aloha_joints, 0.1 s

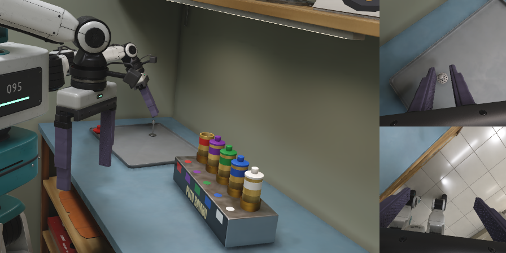R joints 149 19 -135 98 -36 74 -133, 424 -121 260, 0 0 -100, 0 -100 0, 128. L joints 101 122 -89 54 101 -76 -50, 107 842 104, 44 16 -88, 35 -94 1, 28. Torso joints 375. Base. Camera 911 -870 637, -34 89 -29, 92 38 9
[1.757, 2.135, -1.556, 0.937, 1.765, -1.330, -0.876, 0.22, 2.599, 0.328, -2.360, 1.706, -0.622, 1.286, -2.319, 1.00, 0.375, 0.000, 0.000, 0.000]

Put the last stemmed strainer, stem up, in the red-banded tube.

[1.761, 2.130, -1.555, 0.910, 1.766, -1.328, -0.896, 0.22, 2.599, 0.327, -2.360, 1.705, -0.622, 1.286, -2.319, 1.00, 0.375, 0.000, 0.000, 0.000]
